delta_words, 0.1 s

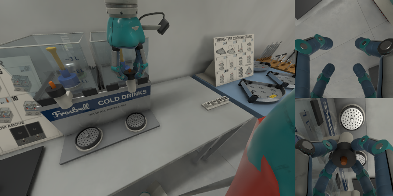R -49 126 264, -1 100 8, -52 6 -85, 32, tips 0 -22 123, 23 0 123, 0 24 122, -23 0 123. L -458 163 -196, -1 100 1, 79 0 62, 45, tips 0 30 123, 29 0 123, 0 -29 123, -29 0 123. Base. Head -38 40. Camera 1106, 0 64 77, 100 0 0

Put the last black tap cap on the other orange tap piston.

R right 0 tipaway 4 tipleft 3 open 8t500495500i504500500m500504500r496500500 L right 0 open 1i501500500m500499500r499500500 B500500500
